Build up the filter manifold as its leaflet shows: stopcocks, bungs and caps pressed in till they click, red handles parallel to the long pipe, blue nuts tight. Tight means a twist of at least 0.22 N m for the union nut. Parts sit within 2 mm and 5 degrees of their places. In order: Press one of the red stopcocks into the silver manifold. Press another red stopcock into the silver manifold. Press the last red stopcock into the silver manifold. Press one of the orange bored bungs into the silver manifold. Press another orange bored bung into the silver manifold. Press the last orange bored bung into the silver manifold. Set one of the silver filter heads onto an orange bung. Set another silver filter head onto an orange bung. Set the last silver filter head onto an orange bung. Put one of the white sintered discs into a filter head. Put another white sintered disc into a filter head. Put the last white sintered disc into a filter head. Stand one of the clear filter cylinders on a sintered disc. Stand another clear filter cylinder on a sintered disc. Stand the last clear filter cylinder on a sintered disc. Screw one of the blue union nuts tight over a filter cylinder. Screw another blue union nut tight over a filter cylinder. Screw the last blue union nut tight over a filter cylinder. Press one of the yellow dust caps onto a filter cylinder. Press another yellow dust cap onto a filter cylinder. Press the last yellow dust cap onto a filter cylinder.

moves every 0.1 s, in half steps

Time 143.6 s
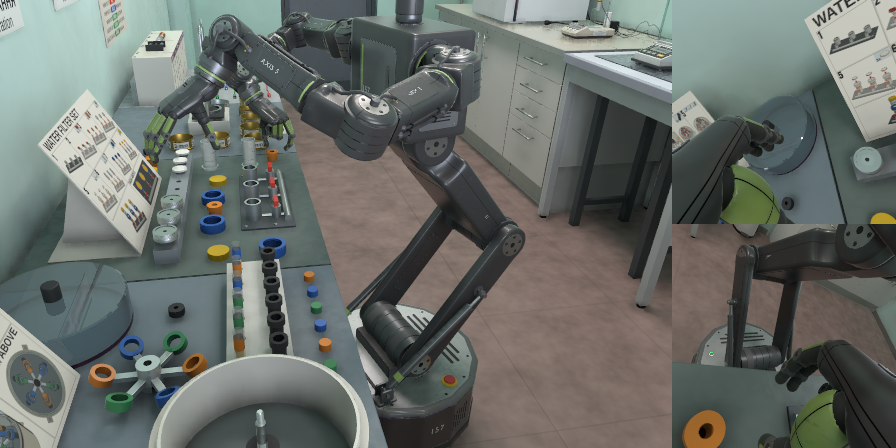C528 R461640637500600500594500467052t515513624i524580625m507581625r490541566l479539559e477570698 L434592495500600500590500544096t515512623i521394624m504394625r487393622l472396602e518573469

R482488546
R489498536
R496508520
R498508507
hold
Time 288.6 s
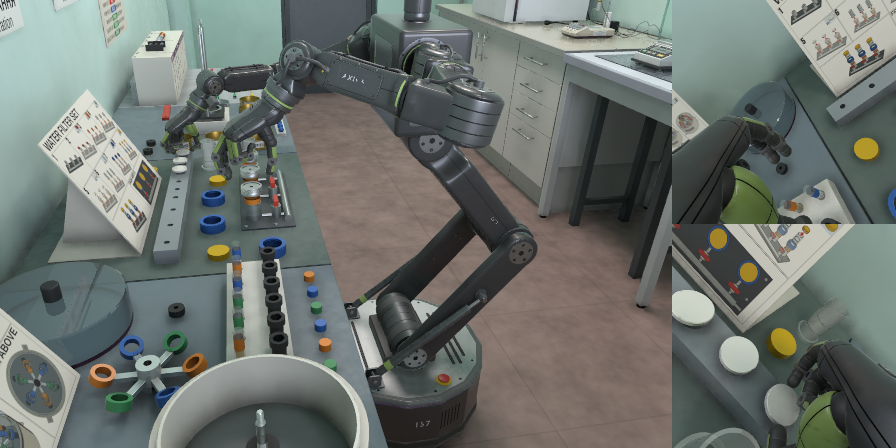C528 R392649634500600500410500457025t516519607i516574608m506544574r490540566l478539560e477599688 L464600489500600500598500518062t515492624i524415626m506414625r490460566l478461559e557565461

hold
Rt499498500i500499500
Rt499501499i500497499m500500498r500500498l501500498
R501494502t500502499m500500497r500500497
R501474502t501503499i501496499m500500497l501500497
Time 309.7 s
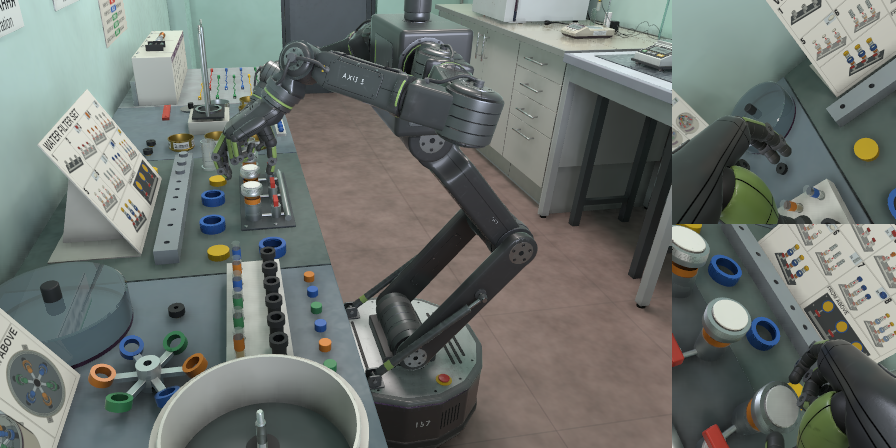C528 R446637604499600500424500435033t516513609i516579608m506543573r490541563l478540557e481595696 L464600489500600500598500518062t515492624i524415626m506414625r490460566l478461559e557565461

R500462513r500500502l500500501
R495460540
R490468569
R488474587r500499501l501499501
R489478591499500498500e556454563
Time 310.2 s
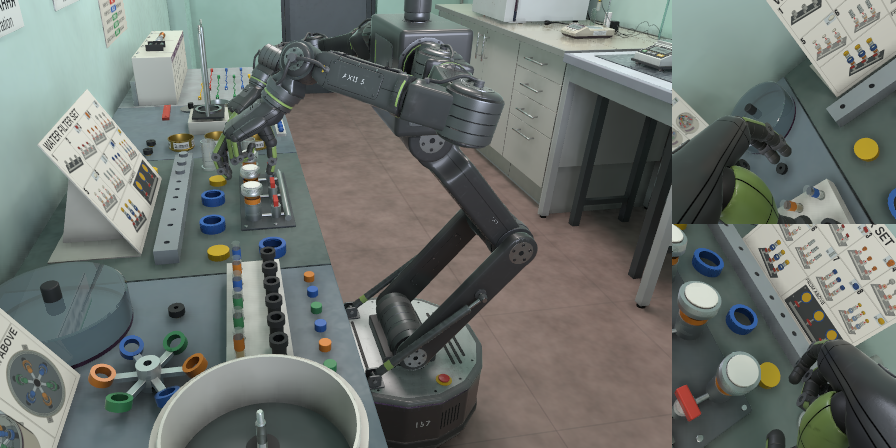C528 R443628620499600500424500435031t516515608i516579608m506543574r490541565l479540559e487587706 L464600489500600500598500518062t515492624i524415626m506414625r490460566l478461559e557565461

R489480586
R489480578r500499501
R492484562
R494490544
R498494524
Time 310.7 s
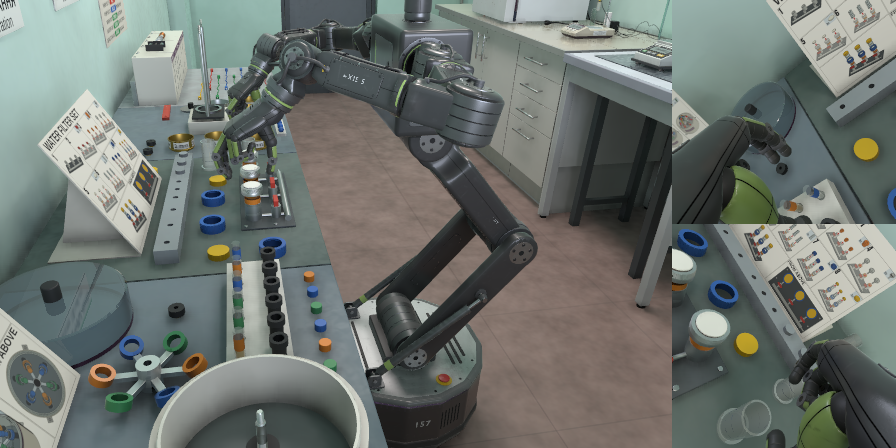C528 R441624636500600500424500435031t516515608i516579608m506543574r490540566l479539559e500578717 L464600489500600500598500518062t515492624i524415626m506414625r490460566l478461559e557565461

hold
hold
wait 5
Rt500500501i500501502m500500501
Rt501496508i500506510m499501512r499500504l500499501
Rt501487514i502516515m498514535r499501524l501498515
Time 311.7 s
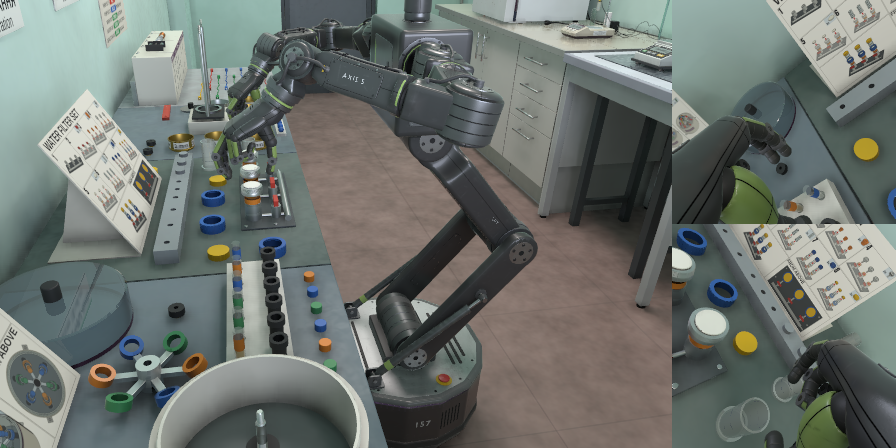C528 R441624637500600500424500435036t516513613i515584615m506543581r490539569l479538560e500578717 L464600489500600500598500518062t515492624i524415626m506414625r490460566l478461559e557565461

Rt501479514i504521513m498537547r496526550l499509538
Rt498478507i505515506m499558537r497556550l494540547
Rt501485502m500543517r498558530l491561529
Rt499493499i502504499m500526501r501539507l494552507
Rm500512499r501520498l499527495
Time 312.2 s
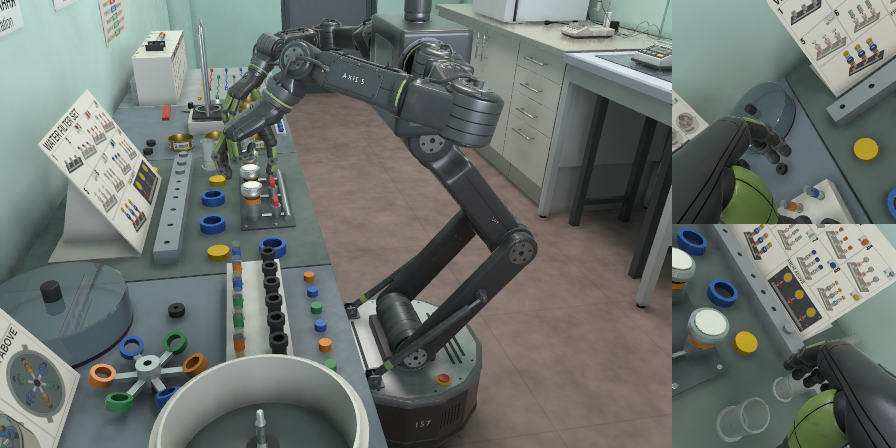C528 R441624637500600500424500435096t516488623i521604624m504600625r488599623l472596606e500578717 L464600489500600500598500518062t515492624i524415626m506414625r490460566l478461559e557565461

Rl501510496
Ri500501500l500506497
hold
Rr500501500
hold
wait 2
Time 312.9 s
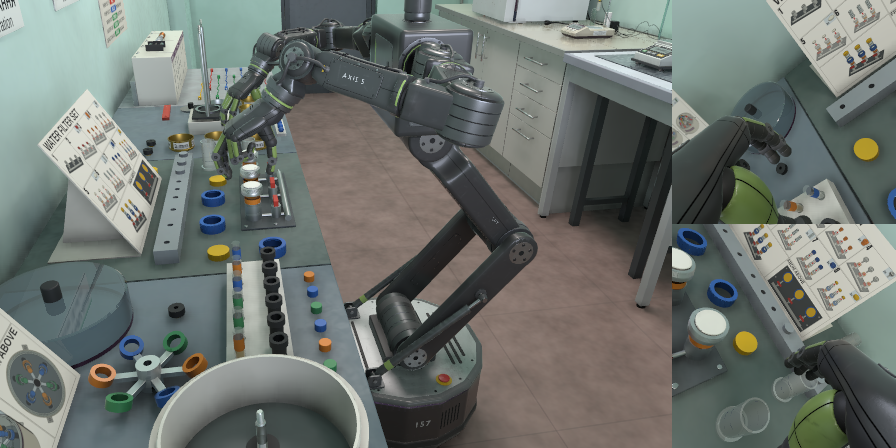C528 R441624637500600500424500435096t515488623i521606624m504606625r488607622l472604602e500578717 L464600489500600500598500518062t515492624i524415626m506414625r490460566l478461559e557565461

R501510502t500516501i500485501m500489500r500489500l501492504
R501518502t500517501i500483501m500487500r500488500l501491504
R502512499t500515501i500486501m500488500r500489500l500492504
Rt499512500i500489500m500488500r500488500l500494503
Rt499507500i500494500m500488500r500488500l500489503
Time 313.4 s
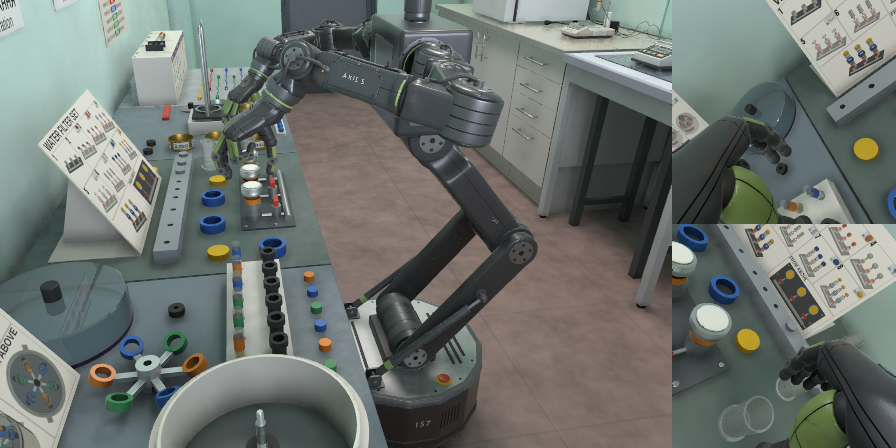C528 R441627637500600500424500435064t515508624i521585625m504589625r488590622l472593608e501579717 L464600489500600500598500518062t515492624i524415626m506414625r490460566l478461559e557565461

R503498501t500505500i500496500m500495500r500490500l500491502
Ri500498500m500496500l500494501
R503502501t500504500i500497500m500501500
R503516501t500502500i500499500m500499500
R503532501t500506500i500497500m500498500
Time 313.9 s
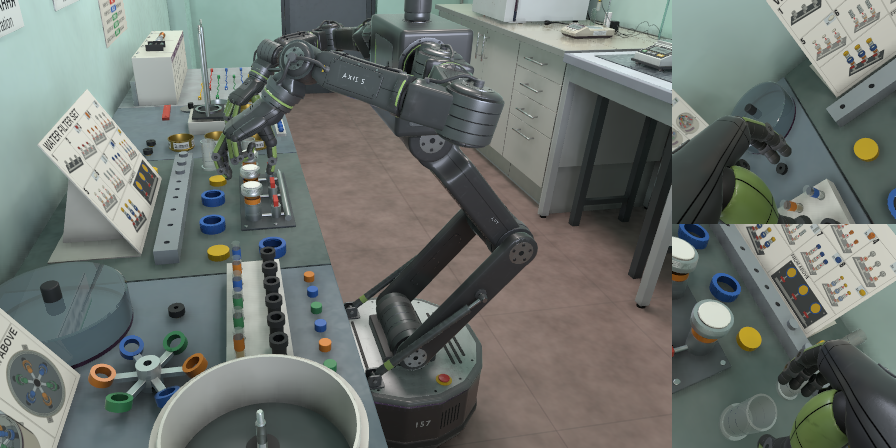C528 R441629637500600500424500435055t515513624i521581625m504584625r488583622l472585609e501579717 L464600489500600500598500518062t515492624i524415626m506414625r490460566l478461559e557565461

R502540499t500499500i500501500
R500540500t500498500
R503538501
R503532501
R501516502
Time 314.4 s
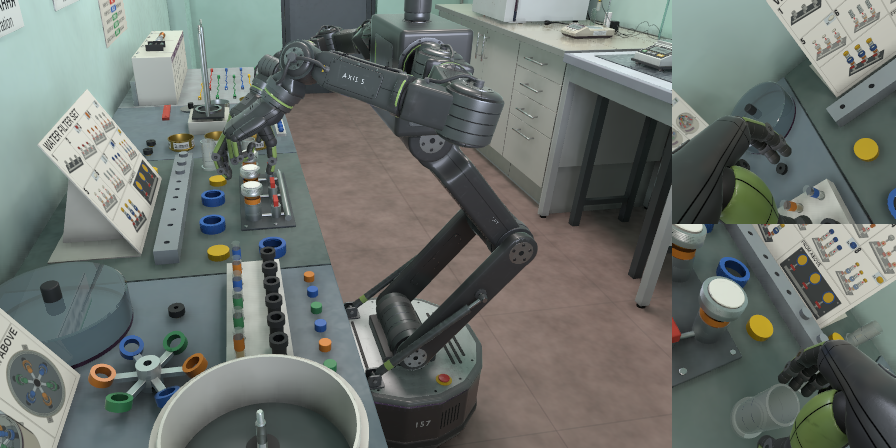C528 R441640637500600500424500435056t515512624i521582625m504582625r488583622l472585609e501582717 L464600489500600500598500518062t515492624i524415626m506414625r490460566l478461559e557565461

hold
R503498501
hold
Rt500505500i500495500m500495500r500495500l500496500
hold
Rt500505500i500495500m500495500r500495500l500496500
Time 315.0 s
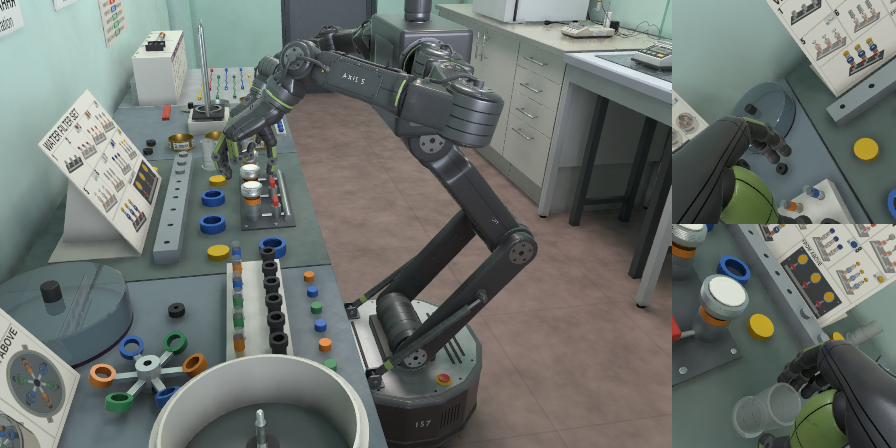C528 R441640637500600500424500435049t515515624i521579625m504579625r488579622l472582610e501583717 L464600489500600500598500518062t515492624i524415626m506414625r490460566l478461559e557565461

Rt500504500i500495500m500495500r500495500l500497500
Rt500504500i500495500m500495500r500495500l500496500
Ri500495500m500495500r500495500
Rt500504500i500495500m500495500r500495500l500496500
Rt500504500i500498500m500495500r500495500l500496500
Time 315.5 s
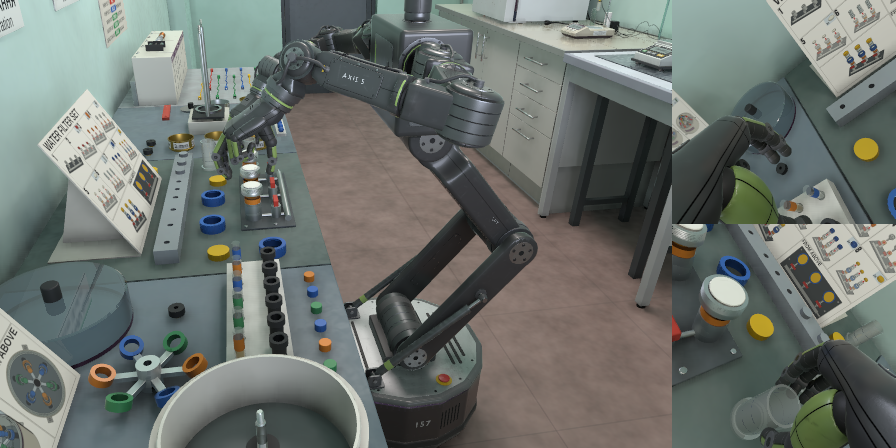C528 R441640637500600500424500435038t515519624i521573626m504571625r488572622l472577610e501582717 L464600489500600500598500518062t515492624i524415626m506414625r490460566l478461559e557565461

Rt500499500i501500500m500495500r500495500l500496500
Rm500495500r500495500l500496500
Rt500507499i500495499m500499499l500493500
Rt501514498i499493499
R502494499t501511498i499495499
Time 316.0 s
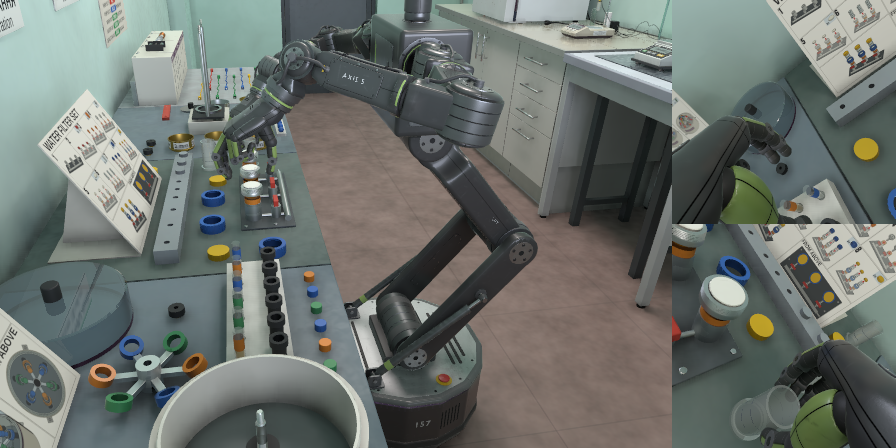C528 R441640637500600500424500435035t515520624i521571625m504569625r488566622l472568610e501582717 L464600489500600500598500518062t515492624i524415626m506414625r490460566l478461559e557565461

R502474499t501510498i500495499m500498499
R500450500t500510498i500493498m500496499
R501426497t500511498i500492498
R504412488499498498500i500491498r500499500
R510418461499490498500
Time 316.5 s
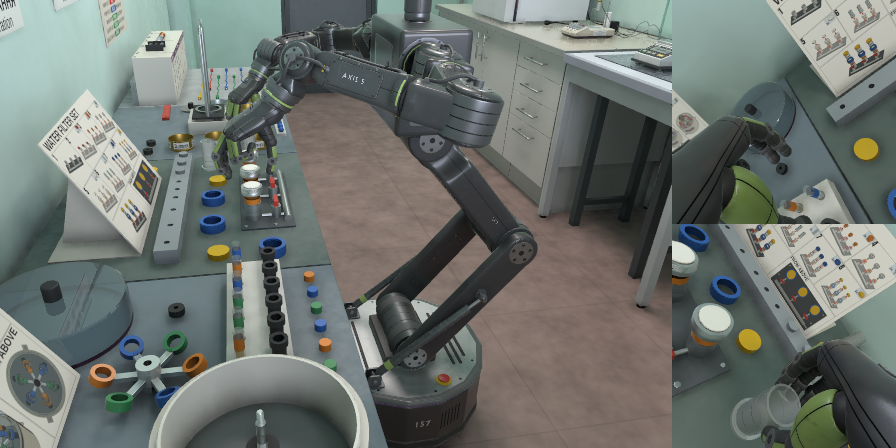C528 R441625636500600500424500435034t515521624i521572625m504569625r488565622l472567610e500579717 L464600489500600500598500518062t515492624i524415626m506414625r490460566l478461559e557565461

R513434432500484500500e447496468
R513450415500482500500i499492499
R514460411500480500500
R516464410500478500500
R516468416498480501500t501511498
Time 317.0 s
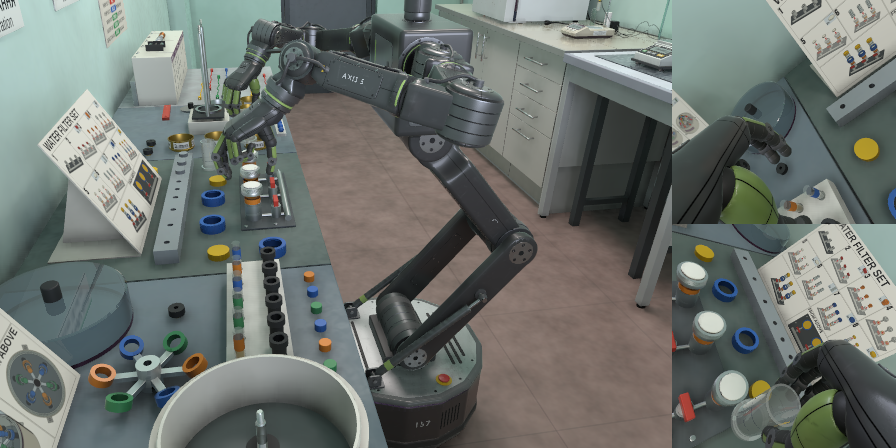C528 R444612616500600500436500423034t515521624i521572626m504569625r488564622l472567610e483580704 L464600489500600500598500518062t515492624i524415626m506414625r490460566l478461559e557564461

R513486440498486501500
R509502465500492500500
R506504485
hold
hold
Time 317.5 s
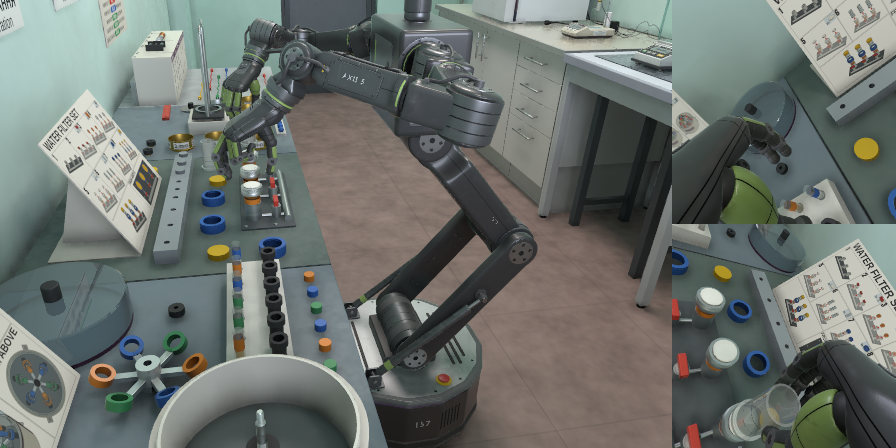C528 R446610604500600500443500418034t515521624i521572626m504569625r488564622l472567610e476581696 L464600489500600500598500518062t515492624i524415626m506414625r490460566l478461559e557564461

hold
hold
hold
R501498504
hold
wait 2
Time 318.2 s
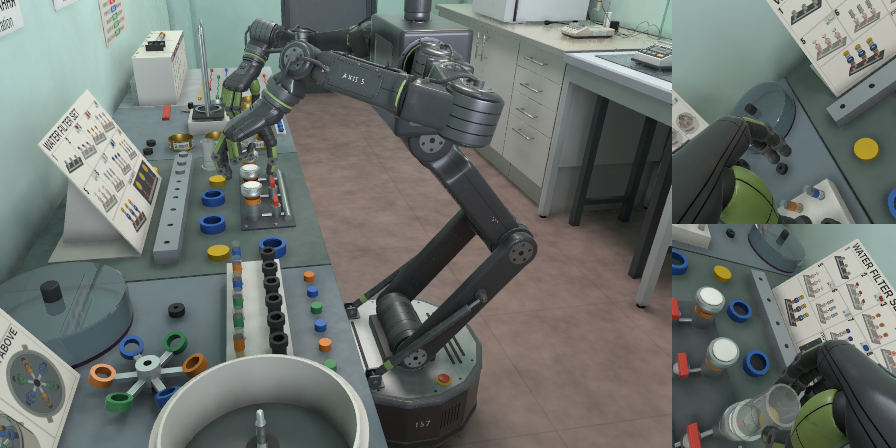C528 R446610604500600500443500418034t515521624i521572626m504569625r488564622l472567610e477581697 L464600489500600500598500518062t515492624i524415626m506414625r490460566l478461559e557564461

R499514503497500499500
R498528501495500498500
R499530503495500498500
R501524502
R501514502
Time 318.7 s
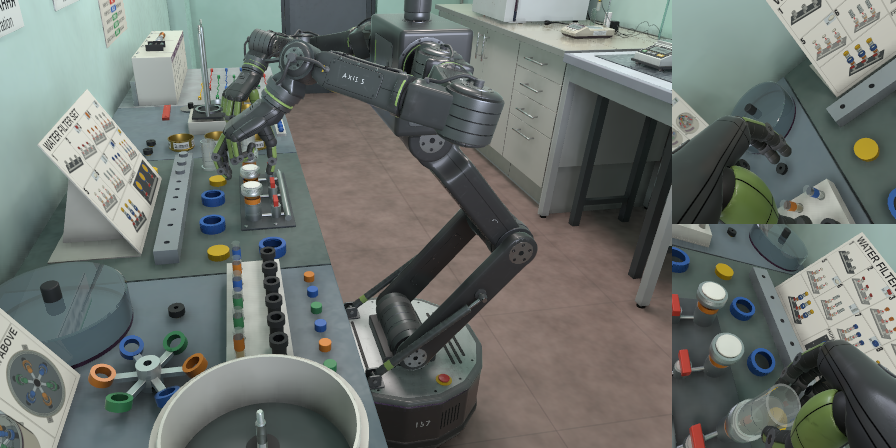C528 R446617604502600497443499418034t515521624i521572626m504569625r488564622l472567610e479584698 L464600489500600500598500518062t515492624i524415626m506414625r490460566l478461559e557564461

hold
Rt501512498i500491498
Rt501514497i500490498m500496499
Rt501511498i500492498m500497499
Rt500504500i500498500m500499500
Rt500499500i500501500m500501500r500501500l500501500
Rt500497500i500504500m500504500r500504500l500504500
Rt500495500i499505500m500506500r500506500l500506500
Rt500489500i499511500m500512500r500513500l500517500
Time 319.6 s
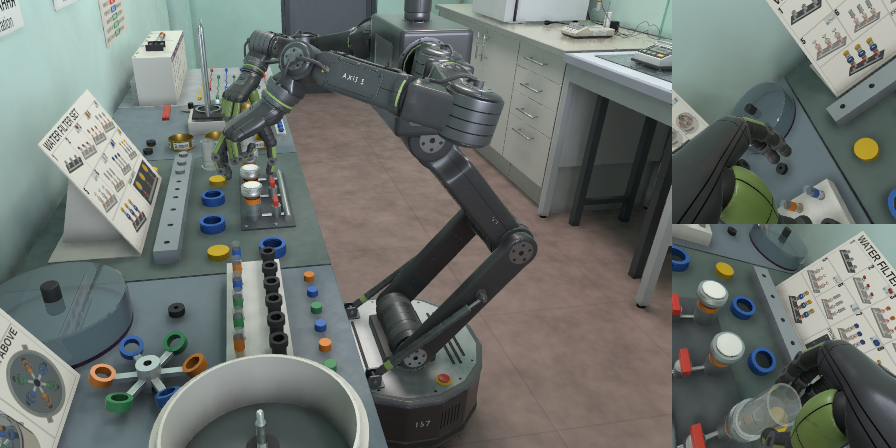C528 R446617604502600497443499418041t515518624i521575626m504573625r488568622l472570610e479585698 L464600489500600500598500518062t515492624i524415626m506414625r490460566l478461559e557564461

Rt500492500i500508500r500513500
Rt500496500i500504500r500512500
hold
Rr500503500
hold
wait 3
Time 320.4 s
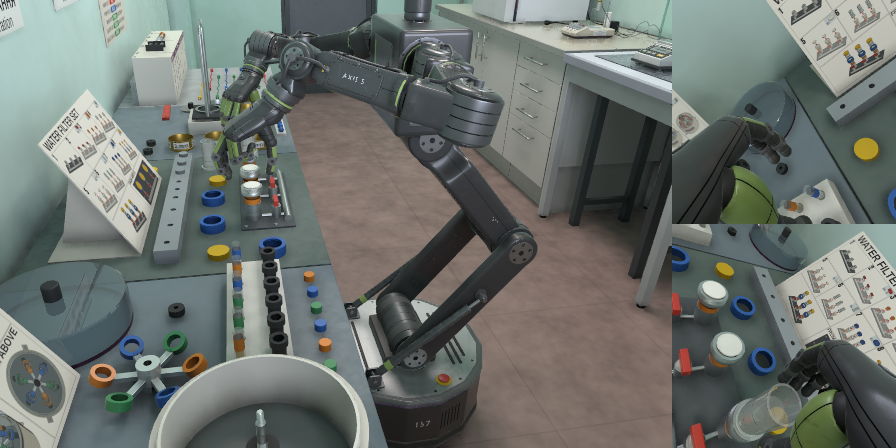C528 R446617604502600497443499418056t514511624i521582626m504582625r488583622l472585610e479585698 L464600489500600500598500518062t515492624i524415626m506414625r490460566l478461559e557564461

R503494501
R503472501
R498454505500502500500
R474464524500512500500
R450488545500522500500
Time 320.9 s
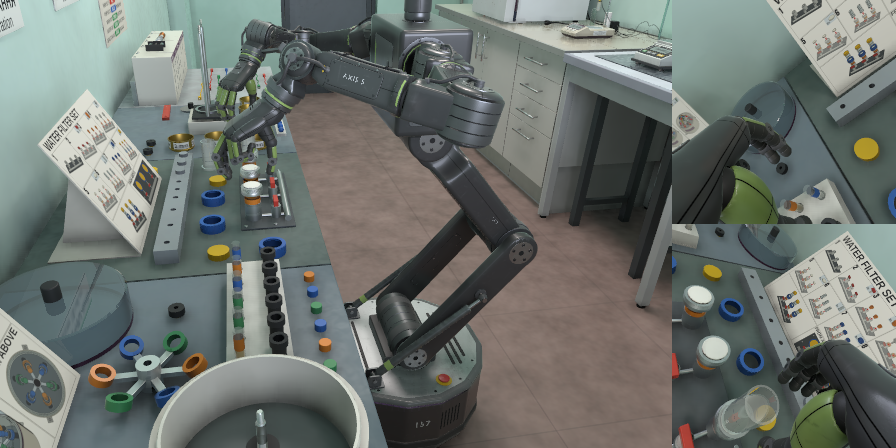C528 R442611607502600497438499421056t514511624i521582626m504582625r488583622l472585610e478582698 L464600489500600500598500518062t515492624i524415626m506414625r490460566l478461559e557564461

R434512561503530501500
R427530565503532501500e517498519
R425538566503532501500
R427536565503532501500
R429536565503532501500
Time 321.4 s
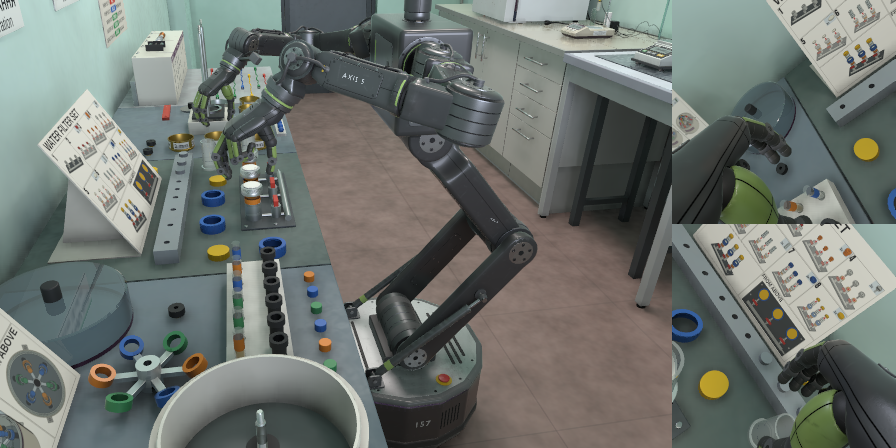C528 R421620625501600499417500444056t514511624i521582626m504582625r488583622l472585610e482582702 L464600489500600500598500518062t515492624i524415626m506414625r490460566l478461559e557564461

R434534561501532502500
R454532543501522502500
R473530526501512502500
R489518512501506502500
hold
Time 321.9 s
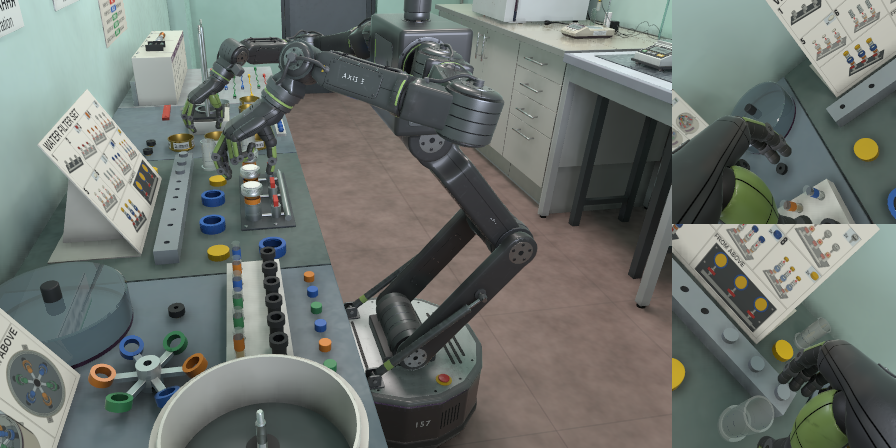C528 R411627633500600499410500457056t514511624i521582626m504582625r488583622l472585610e483585703 L464600489500600500598500518062t515492624i524415626m506414625r490460566l478461559e557564461

R502498499
hold
hold
hold
R503514501
R504532501
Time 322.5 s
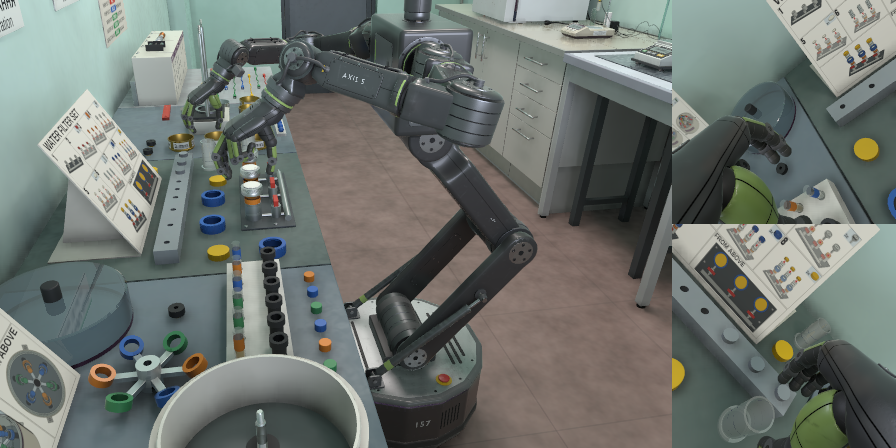C528 R411627633500600499410500457056t514511624i521582626m504582625r488583622l472585610e483585702 L464600489500600500598500518062t515492624i524415626m506414625r490460566l478461559e557564461

R504542501
R503540501
R501538502
R500530500
R502516499
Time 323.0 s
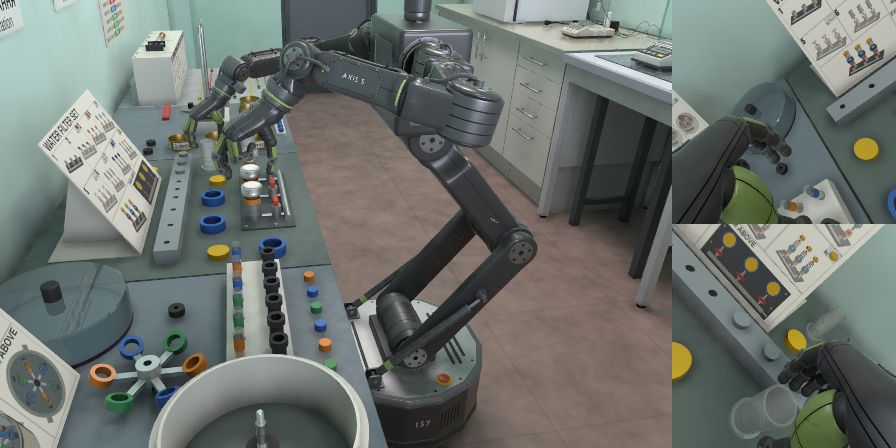C528 R412639633500600500410500457056t514511624i521582626m504582625r488583622l472585610e484590702 L464600489500600500598500518062t515492624i524415626m506414625r490460566l478461559e557564461

hold
R503498501
hold
Rt501505500i500495500m500495500r500495500l501496500
hold
Rt500505500i500495500m500495500r500495500
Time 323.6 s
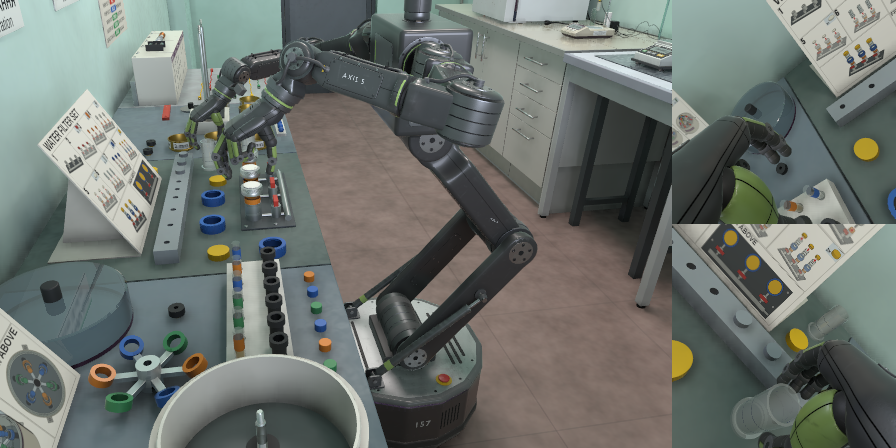C528 R412640633500600499410500457049t515515624i521579626m504579625r488579622l473582610e484590702 L464600489500600500598500518062t515492624i524415626m506414625r490460566l478461559e557564461

Rt500504500i500494500m500495500r500495500l500497500
Rt500504500i500494500m500495500r500495500
Rt500504500i500494500m500495500r500494500l500497500
Rt500504500i500494500m500495500r500494500l500497500
Rt500499500i500499500m500495500r500494500
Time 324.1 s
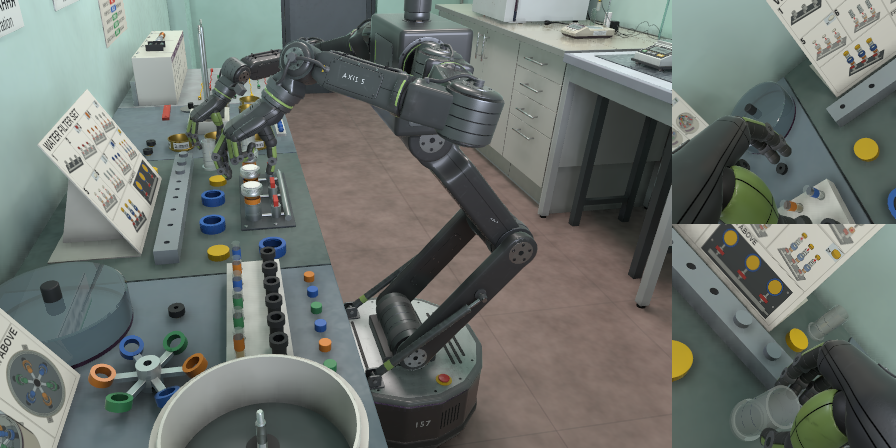C528 R412640633500600499410500457037t515519625i521571626m504571625r488571622l473577610e484590702 L464600489500600500598500518062t515492624i524415626m506414625r490460566l478461559e557564461

Rm500495500r500494500l500497500
Rm500495500r500494500l500497500
Rm500495500r500494500l500497500
Rt500506499i500496499m500500499r500498500l500491500
Rt501512498i500493498m500500499
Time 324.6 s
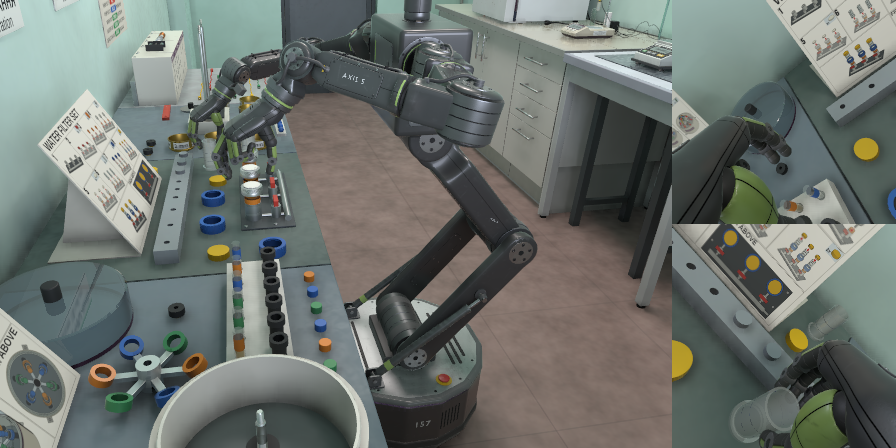C528 R412640633500600499410500457036t515518624i521570625m504567625r488563622l472570610e484590702 L464600489500600500598500518062t515492624i524415626m506414625r490460566l478461559e557564461

Rt501515498i500492499m500499499
R503494501t501513498i500493499m500497499
R503474501i499492498m500496499r500499500l500498500
R501450497
R504426486e486472496
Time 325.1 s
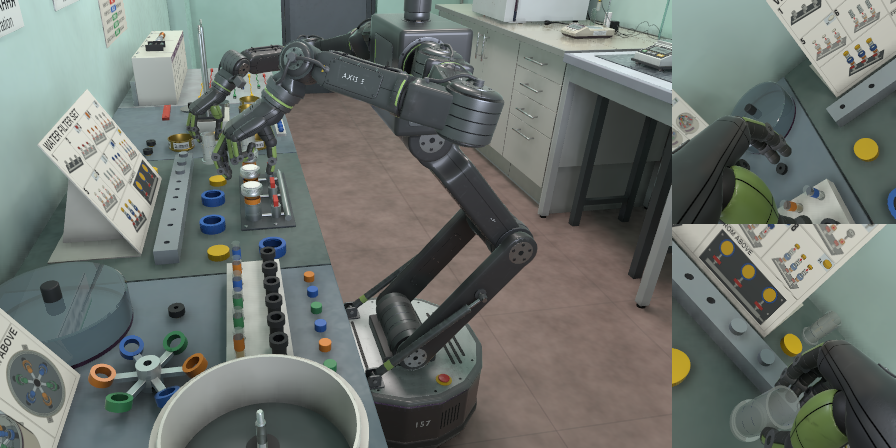C528 R412635633500600499410500457034t515520624i521570625m504568625r488563622l473565610e484588702 L464600489500600500598500518062t515492624i524415626m506414625r490460566l478461559e557564461

R507414472e476468487
R514422449
R521440427
R525458413
R530472409t500513498
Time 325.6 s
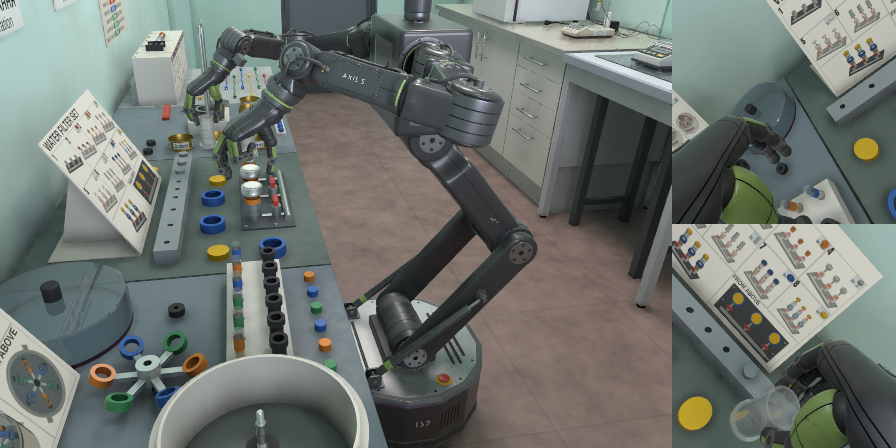C528 R417616614500600500410500457034t515520624i521570625m504568625r488563622l473565610e475583694 L464600489500600500598500518062t515492624i524415626m506414625r490460566l478461559e557564461

R540478412t500512498
R550480417m501496499
R560482422t501514497i500490498e470494445
R569482430t501516497m501495499e474490448
R577482434t501517496i500489498m500494498
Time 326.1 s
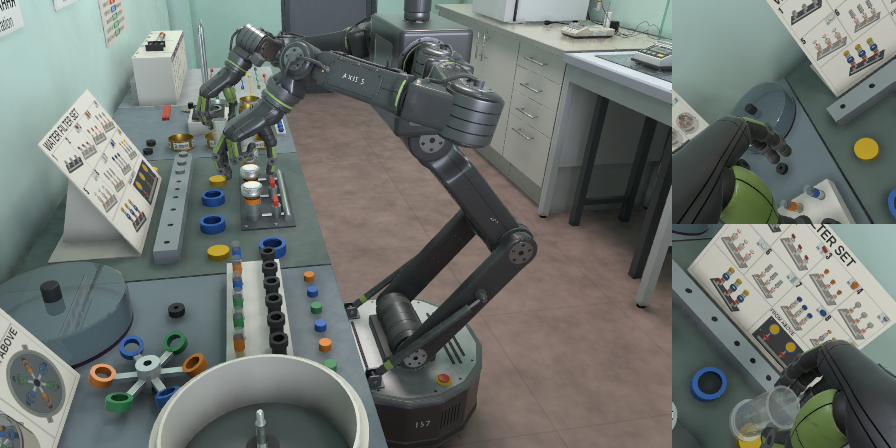C528 R433611592500600500410500457034t515520624i521570625m504568625r488563622l473565610e466583679 L464600489500600500598500518062t515492624i524415626m506414625r490460566l478461559e557564461

R578482437
R577484440
R572488446
R552498461
R531508479
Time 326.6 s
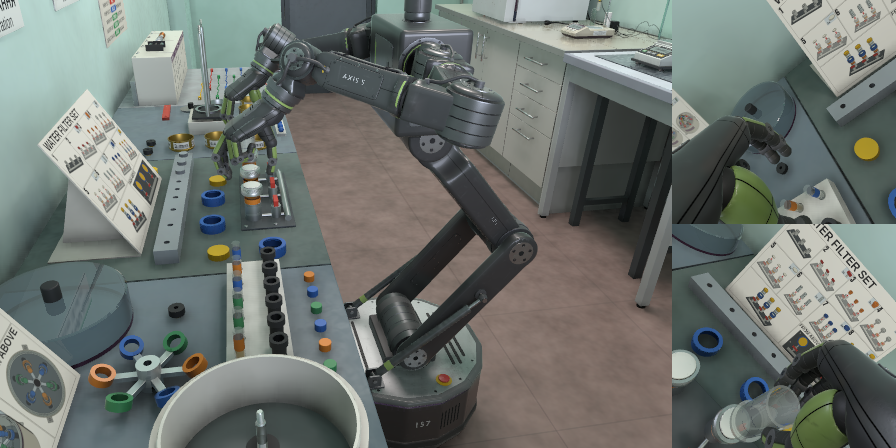C528 R450609578500600500410500457034t515520624i521570626m504568625r488563622l473565610e461582663 L465600489500600500598500518062t515492624i524415626m506414625r490460566l478461559e557564461

R514508493t501514498i499490498m500495499
Rt501511498i499492498
hold
R503498501m501496498
R503500501
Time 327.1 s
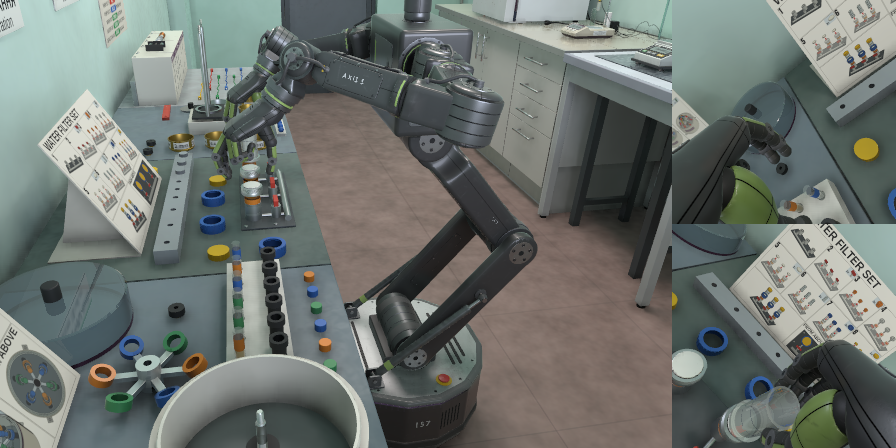C528 R451610577500600500410500457034t515519624i521570625m504567625r488563622l473565610e461583662 L464600489500600500598500518062t515492624i524415626m506414625r490460566l478461559e557564461

R501512502
R499526503499500503500
R499530503
R501524504
R501512504
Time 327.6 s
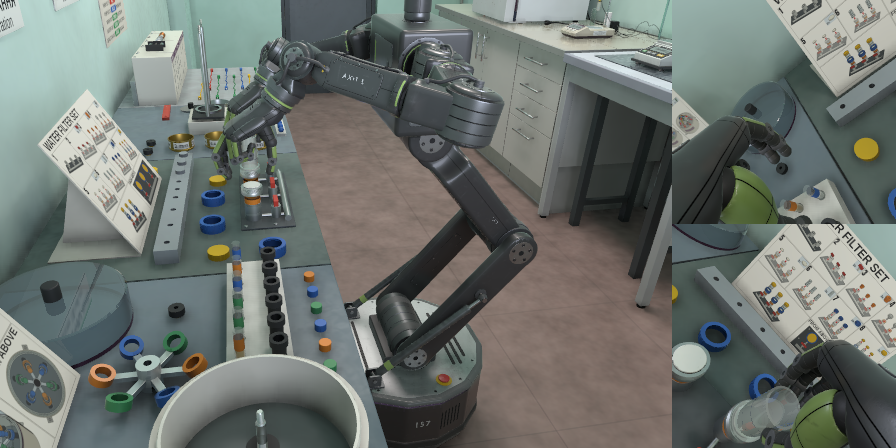C528 R451617577499600499410499457034t515519624i521570625m504567625r488563622l473565610e462587663 L464600489500600500598500518062t515492624i524415626m506414625r490460566l478461559e557564461

R503502501
R503500501t501513498
Rt501515497i500491498
Rt501512498i500493499
Rt500504500i500498500m500499500
Rt500499500i500501500m500501500r500501500l500501500
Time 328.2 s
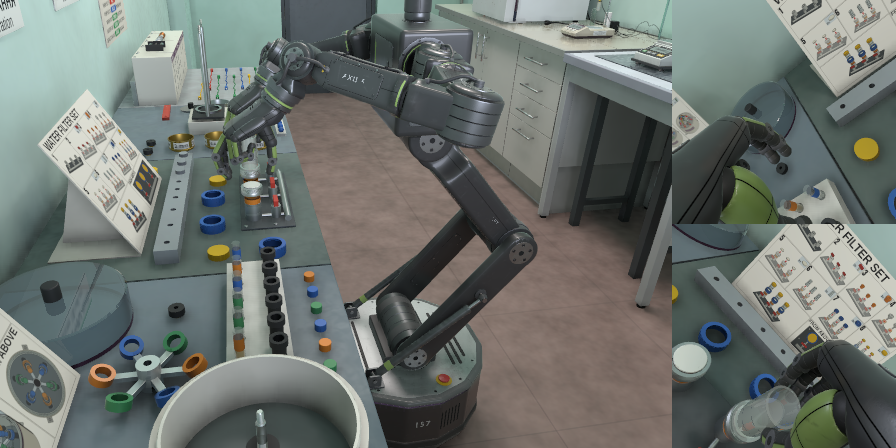C528 R451617577499600499410499457035t515519624i521571626m504568625r488563622l473565610e462587663 L464600489500600500598500518062t515492624i524415626m506414625r490460566l478461559e557564461

Rt500496500i500503500m500503500r500504500l500504500
Rt500495500i500505500m500505500r500506500l500506500
Rt500489500i499512500m500515500r500518500l499517500
Rt500494500i500509500m500512500l500517500
Rt500497500r500512499
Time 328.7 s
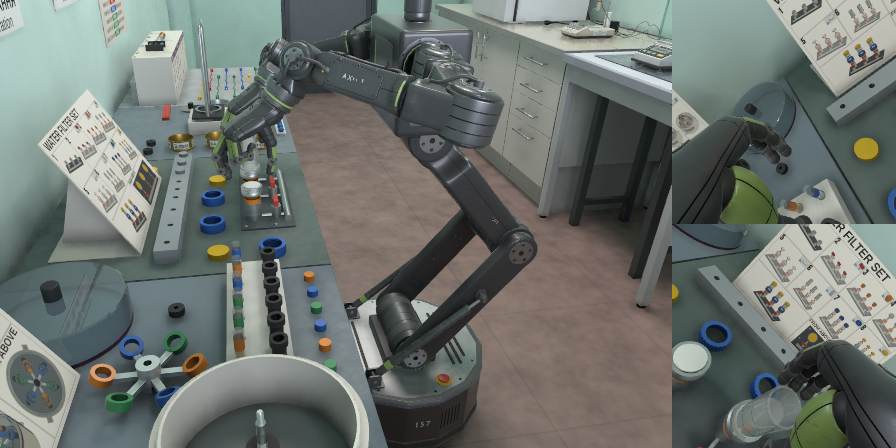C528 R451617577499600499410499457057t514510624i521582626m504582625r488580622l472583610e462587663 L464600489500600500598500518062t515492624i524415626m506414625r490460566l478461559e557564461

hold
Rt501501500
hold
R501498502
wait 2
R501494502
R501472502e494478496
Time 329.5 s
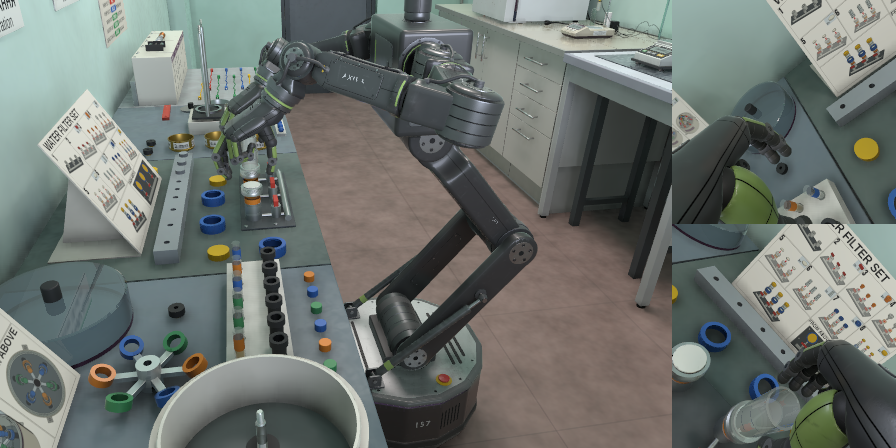C528 R451617577499600499410499457057t515511624i521582626m504583625r488583621l472585610e462587663 L464600489500600500598500518062t515492624i524415626m506414625r490460566l478461559e557564461

R501450508
R497446539500504500500
R489458573499506498500
R484472596499508498500
R481486604500510500500
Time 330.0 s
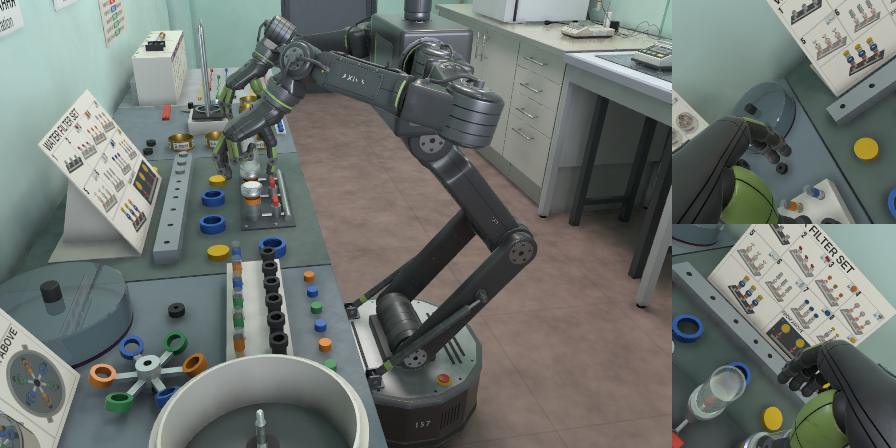C528 R447606593499600499408499461057t515511624i521582626m504583625r488583621l472585610e464581675 L464600489500600500598500518062t515492624i524415626m506414625r490460566l478461559e557564461

R479490606500510500500
R482490608500510500500e552488596
R481490606500508500500e559484592
R480490608502508499500e566484587
R481492606501510497500
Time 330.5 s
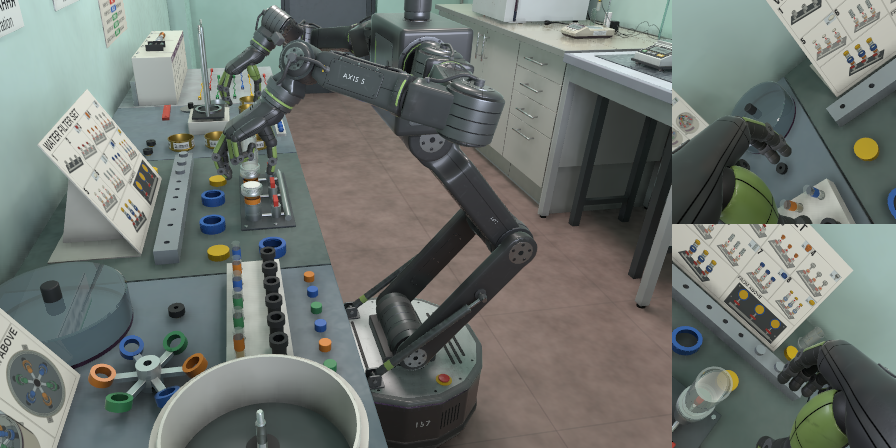C528 R441603623499600500405499470057t515511624i521582626m504583625r488583621l472585610e480578701 L464599489500600500598500518062t515492624i524415626m506414625r490460566l478461559e557564461

R481492606500510500500
R481492606500510500500
R481490606500510500500
R481490604500510500500
R482490601502510499500
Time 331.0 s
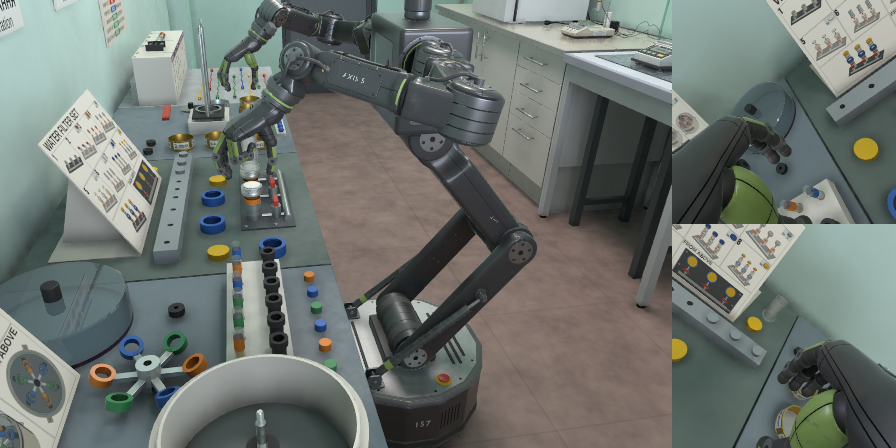C528 R436602649500600499402500478057t515511624i521582626m504583625r488583621l472585610e500573718 L464600489500600500598500518062t515492624i524415626m506414625r490460566l478461559e557564461

R487492580502506499500
R492494556500504500500
R495496529
hold
hold
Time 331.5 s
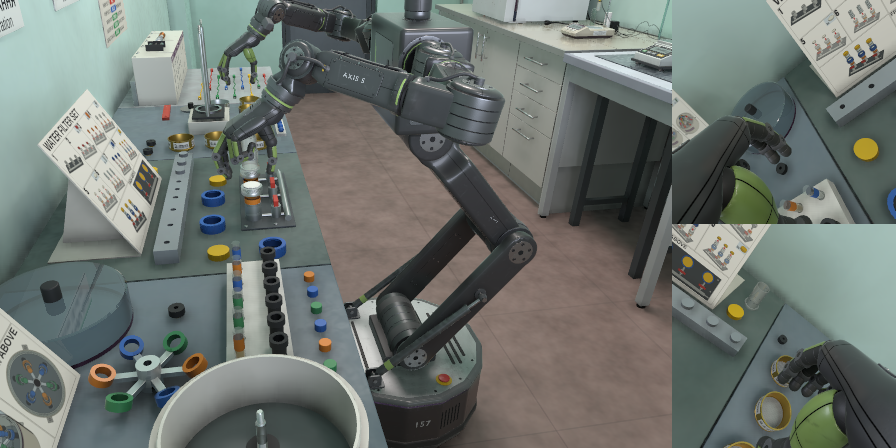C528 R433601662500600500402500481057t515511624i521582626m504583625r488583621l472585610e509570722 L464600489500600500598500518062t515492624i524415626m506414625r490460566l478461559e557564461

R502498499
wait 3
R502498499
hold
hold
R502498499 B500500501
B502502510
B506506527
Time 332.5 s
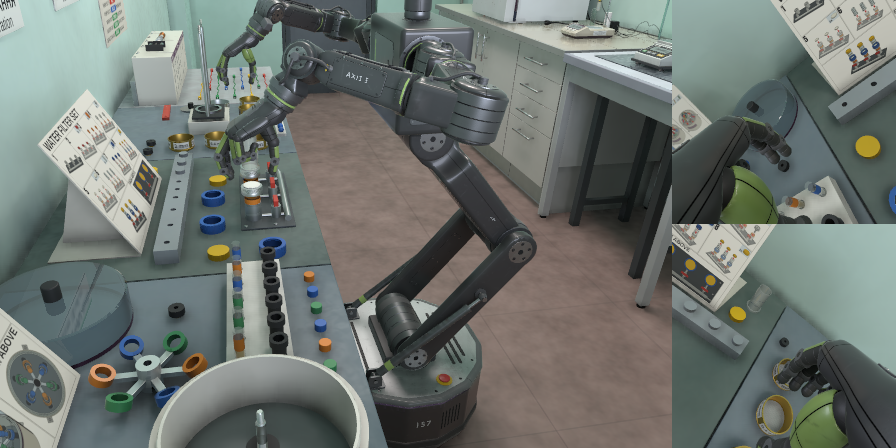C528 R432600659500600499402500479057t515511624i521582626m504583625r488583621l472585610e507570721 L467599487500600500598501520062t515492624i524415626m506414625r490460566l478461559e558564460

B510509544
B512512555
B512513559
B511512556
B510510546
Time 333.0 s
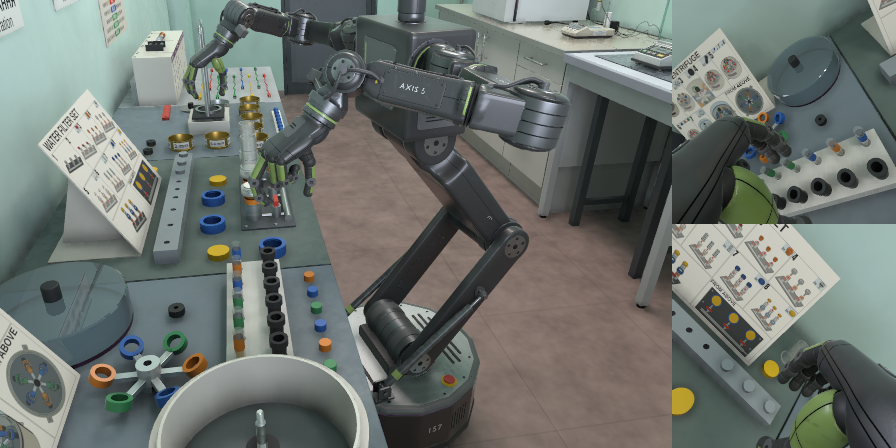C528 R417601623500600500409500460057t515511624i521582626m504583625r488583621l472585610e479570701 L486600462500600500592500540062t515492624i524415626m506414625r490460566l478461559e581564456

B507506530
B502502511
hold
hold
hold
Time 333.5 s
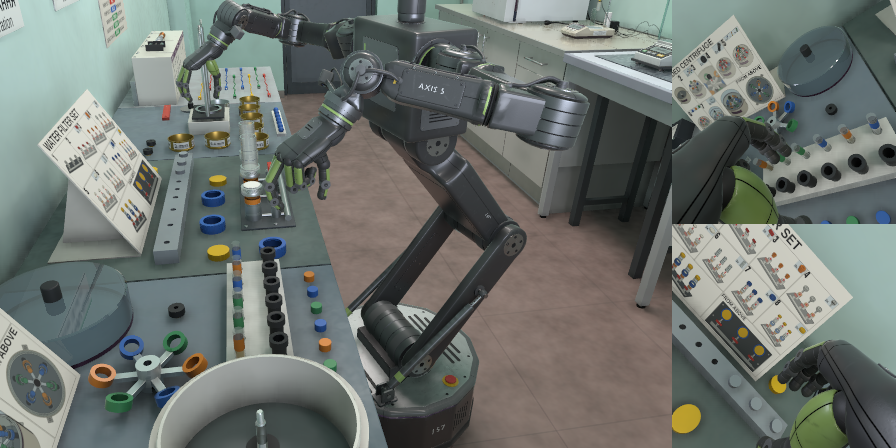C528 R415600618500600500410500456057t515511624i521582626m504583625r488583621l472585610e472570695 L490599459499600500590501543062t515492624i524415626m506414625r490460566l478461559e587564455

hold
hold
hold
hold
R499500503
